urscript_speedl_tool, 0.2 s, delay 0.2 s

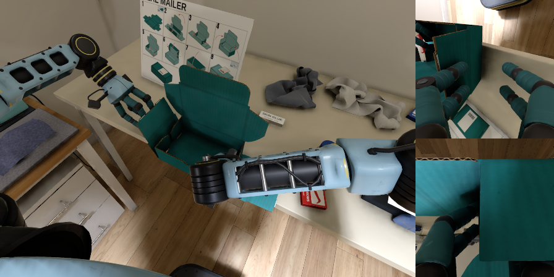R 73 495 292, 31 75 59, -88 0 47, 0, tips 19 -5 131, 19 8 130, -19 2 128, -19 -14 130. L -187 442 424, 59 76 -29, -68 65 33, 43, tips 18 30 132, 19 -29 131, -19 -30 131, -19 30 131. Base. Head 20 52. Camera 1303, 0 79 62, 100 0 0

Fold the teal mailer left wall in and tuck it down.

speedl(in_tool([0.000, 0.000, 0.000, 0.00, 0.00, 0.00]), a=5) # right
rq_move(255) # right
set_thumb([0.000, 0.000, 0.000]) # right
set_index([0.000, 0.000, 0.000]) # right
set_middle([0.000, 0.000, 0.000]) # right
set_ring([0.000, 0.000, 0.000]) # right
speedl(in_tool([0.000, -0.085, 0.070, 0.00, 0.00, 0.00]), a=5) # left
rq_move(154) # left
set_thumb([0.000, 0.000, 0.000]) # left
set_index([0.000, 0.000, 0.000]) # left
set_middle([0.000, 0.000, 0.000]) # left
set_ring([0.000, 0.000, 0.000]) # left
set_base([0.000, 0.000, 0.00])
set_head([0.00, 0.00])
